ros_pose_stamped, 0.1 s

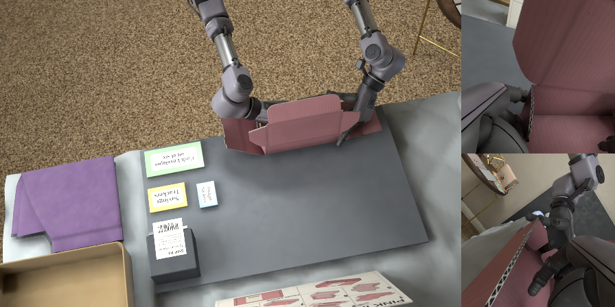R 455 -40 736, 30 30 -90, -2 95 31, 7, tips 16 31 123, 22 64 125, 5 43 74, -11 40 66, -27 38 59. L 459 85 740, -22 -78 -59, -97 9 24, 96, tips 12 29 115, 29 -130 111, 5 -43 74, -11 -40 66, -27 -37 59. Base. Camera 1310 -291 2216, -49 4 -87, 24 97 -9
right_pose: {position: {x: 0.4550, y: -0.0402, z: 0.7362}, orientation: {x: 0.017, y: 0.976, z: 0.157, w: 0.154}}
right_gripper: {position: 0.0073}
right_thumb: {thumb_x: 0.0155, thumb_y: 0.0314, thumb_z: 0.1235}
right_index: {index_x: 0.0220, index_y: 0.0640, index_z: 0.1253}
right_middle: {middle_x: 0.0050, middle_y: 0.0434, middle_z: 0.0740}
right_ring: {ring_x: -0.0113, ring_y: 0.0404, ring_z: 0.0660}
right_little: {little_x: -0.0270, little_y: 0.0376, little_z: 0.0595}
left_pose: {position: {x: 0.4593, y: 0.0854, z: 0.7404}, orientation: {x: 0.639, y: -0.620, z: 0.216, w: 0.401}}
left_gripper: {position: 0.0960}
left_thumb: {thumb_x: 0.0120, thumb_y: 0.0292, thumb_z: 0.1149}
left_index: {index_x: 0.0286, index_y: -0.1299, index_z: 0.1106}
left_middle: {middle_x: 0.0050, middle_y: -0.0434, middle_z: 0.0740}
left_ring: {ring_x: -0.0113, ring_y: -0.0401, ring_z: 0.0661}
left_little: {little_x: -0.0270, little_y: -0.0375, little_z: 0.0593}
base: {forward: 0.0000, left: 0.0000, turn_left: 0.000}

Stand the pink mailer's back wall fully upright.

right_pose: {position: {x: 0.4457, y: -0.0447, z: 0.7198}, orientation: {x: 0.017, y: 0.977, z: 0.157, w: 0.144}}
right_gripper: {position: 0.0410}
right_thumb: {thumb_x: 0.0225, thumb_y: -0.0022, thumb_z: 0.1250}
right_index: {index_x: 0.0223, index_y: 0.0645, index_z: 0.1260}
right_middle: {middle_x: 0.0050, middle_y: 0.0429, middle_z: 0.0742}
right_ring: {ring_x: -0.0113, ring_y: 0.0399, ring_z: 0.0656}
right_little: {little_x: -0.0270, little_y: 0.0376, little_z: 0.0589}
left_pose: {position: {x: 0.4539, y: 0.0812, z: 0.7421}, orientation: {x: 0.635, y: -0.608, z: 0.255, w: 0.404}}
left_thumb: {thumb_x: 0.0129, thumb_y: 0.0290, thumb_z: 0.1150}
left_index: {index_x: 0.0288, index_y: -0.1292, index_z: 0.1111}
left_middle: {middle_x: 0.0050, middle_y: -0.0433, middle_z: 0.0740}
left_ring: {ring_x: -0.0113, ring_y: -0.0398, ring_z: 0.0666}
left_little: {little_x: -0.0271, little_y: -0.0379, little_z: 0.0600}
base: {forward: 0.0001, left: 0.0000, turn_left: 0.000}
